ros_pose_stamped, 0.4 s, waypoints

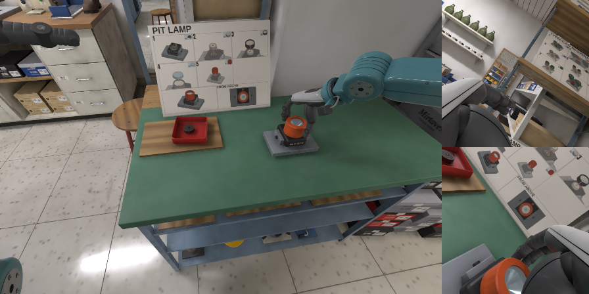R 561 -352 82, 0 -1 -100, 98 19 -1, 70, tips 15 4 124, 21 89 126, 4 89 126. L 513 103 402, 43 -90 -6, -86 -40 -31, 96, tips 15 12 123, 21 -106 124, 4 -106 125. Base. Camera 200 -21 455, 65 -18 -73, -27 -96 0
right_pose: {position: {x: 0.5611, y: -0.3517, z: 0.0817}, orientation: {x: 0.637, y: 0.771, z: -0.004, w: 0.001}}
right_gripper: {position: 0.0697}
right_thumb: {thumb_x: 0.0153, thumb_y: 0.0043, thumb_z: 0.1245}
right_index: {index_x: 0.0213, index_y: 0.0889, index_z: 0.1255}
right_middle: {middle_x: 0.0039, middle_y: 0.0893, middle_z: 0.1257}
left_pose: {position: {x: 0.5134, y: 0.1027, z: 0.4023}, orientation: {x: 0.549, y: -0.481, z: 0.630, w: 0.267}}
left_gripper: {position: 0.0960}
left_thumb: {thumb_x: 0.0151, thumb_y: 0.0119, thumb_z: 0.1231}
left_index: {index_x: 0.0212, index_y: -0.1056, index_z: 0.1243}
left_middle: {middle_x: 0.0041, middle_y: -0.1061, middle_z: 0.1253}
base: {forward: 0.0000, left: 0.0000, turn_left: 0.000}

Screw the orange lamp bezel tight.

right_pose: {position: {x: 0.5623, y: -0.3536, z: 0.0812}, orientation: {x: 0.380, y: 0.925, z: -0.003, w: 0.001}}
right_gripper: {position: 0.0695}
right_thumb: {thumb_x: 0.0151, thumb_y: 0.0038, thumb_z: 0.1245}
right_index: {index_x: 0.0213, index_y: 0.0896, index_z: 0.1255}
right_middle: {middle_x: 0.0038, middle_y: 0.0896, middle_z: 0.1257}
left_pose: {position: {x: 0.5135, y: 0.1029, z: 0.4016}, orientation: {x: 0.549, y: -0.481, z: 0.630, w: 0.267}}
base: {forward: 0.0000, left: 0.0001, turn_left: 0.000}
